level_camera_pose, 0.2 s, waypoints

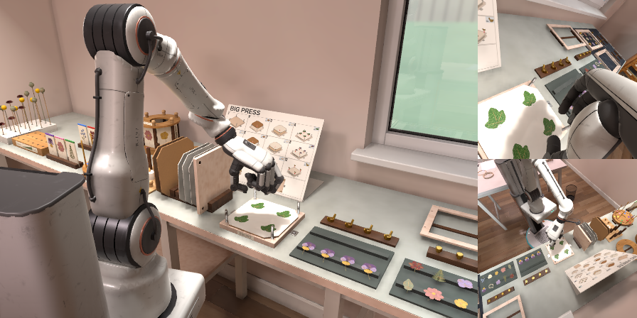R 38 541 995, 0 100 -1, 98 0 -20, 27, tips 23 33 155, 23 100 157, 9 62 105, -14 57 93, -30 55 84. Base. Camera 664, -1 39 92, 100 2 0
R510635499500600499598500480027t500500500i500500500m500500500r500500500l500500500 B500500500

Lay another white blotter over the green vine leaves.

R510636499499600499598501481027t501499502i499503503l500501499
